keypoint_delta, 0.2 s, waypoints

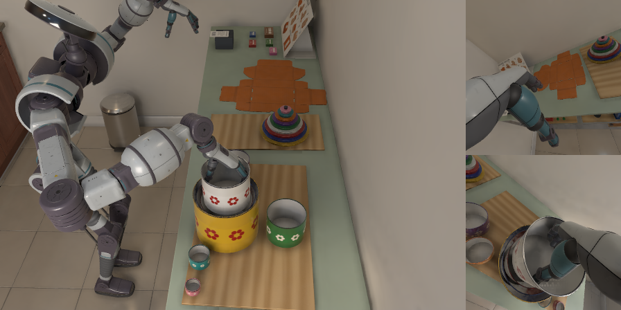R -71 1114 1132, -23 97 -5, 97 23 -2, 105, tips 23 14 156, 30 148 140, 6 129 151. L -269 1003 2047, 0 100 0, -95 0 -33, 119, tips 21 14 152, 30 -130 154, 6 -130 154. Base. Camera 1373, -1 66 75, 100 2 0

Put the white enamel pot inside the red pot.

R499512499486497503513503504t510430464i500500500m495539477 L499500500501501502502500499 B500500500
